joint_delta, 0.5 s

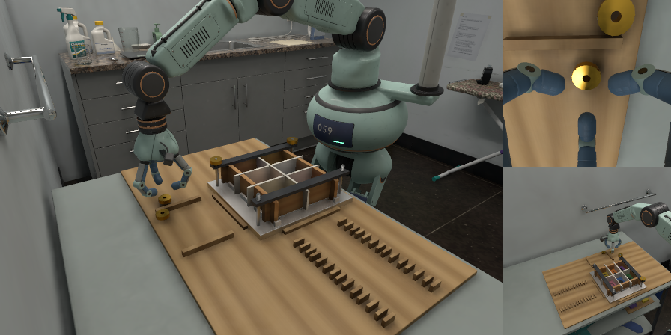R joints 9 62 55 1 57 35, 643 -105 47, 0 0 -100, 70 -71 0, 42, tips 0 -29 132, 25 14 132, -25 14 133. Torso joints 291. Base. Camera 975 500 446, -64 -61 -46, -69 73 -1

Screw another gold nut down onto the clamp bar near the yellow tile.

R498531486500483497491t500503500i497498499m504498499 B500500500
